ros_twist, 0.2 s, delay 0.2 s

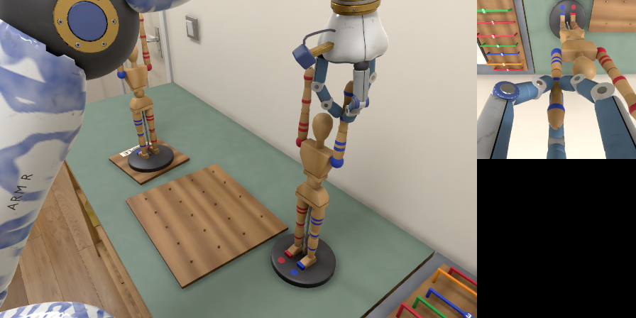R 615 4 391, 13 -1 -99, 50 86 6, 8, tips 0 -12 145, 10 6 146, -11 6 145. Base. Camera 204 -283 624, 48 67 -56, 81 -59 -1

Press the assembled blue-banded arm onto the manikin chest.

twist: {linear: {x: 0.000, y: 0.000, z: 0.000}, angular: {x: 0.00, y: 0.00, z: 0.00}}
gripper: {position: 0.014}
thumb: {thumb_x: 0.000, thumb_y: -0.014, thumb_z: -0.002}
index: {index_x: 0.009, index_y: 0.007, index_z: -0.001}
middle: {middle_x: -0.004, middle_y: 0.005, middle_z: -0.002}
cmd_vel: {linear: {x: 0.000, y: 0.000}, angular: {z: 0.00}}
